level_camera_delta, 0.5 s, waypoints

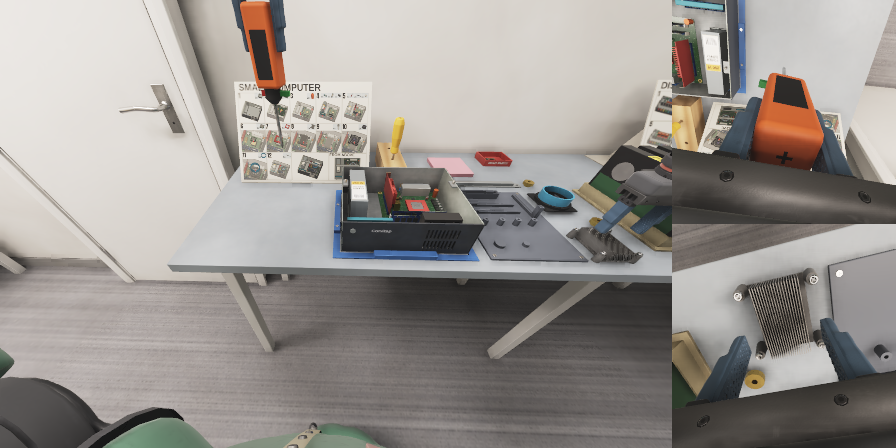R 612 325 354, 0 100 0, -100 0 3, 66. L -114 21 462, 1 100 0, -99 1 16, 42. Base. Camera 394, 0 66 75, 100 0 0

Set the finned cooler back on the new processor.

R500542494 L500499500500500500490 B500500500
